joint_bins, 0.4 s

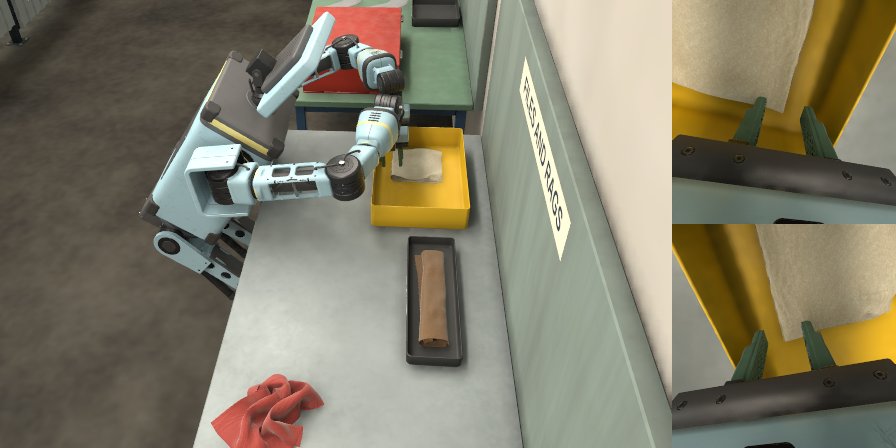R joints 132 8 -83 84 93 -93 -14, 530 32 60, 9 7 -99, 100 0 9, 41. L joints 136 38 -90 102 99 -90 -24, 530 153 58, 8 -7 -99, -100 -2 -7, 42. Torso joints 297. Base. Camera 553 -1673 1276, -9 75 -65, 99 10 -3

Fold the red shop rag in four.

148 120 142 97 145 105 111 140 150 116 135 97 150 104 113 139 127 128 128 128
